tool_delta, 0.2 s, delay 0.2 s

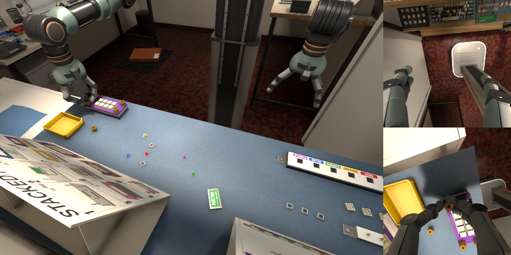R -385 423 518, -1 100 0, 59 1 81, 7, tips 0 -14 145, 12 5 145, -12 16 146. L 321 409 501, 0 100 1, -87 -1 49, 126, tips 0 75 145, 12 -74 147, -12 -74 147. Base. Camera 471, -2 75 67, 100 3 0

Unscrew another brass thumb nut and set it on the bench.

R498501500500499501507t500498499i500507500m500501500 L500500500 B500500500
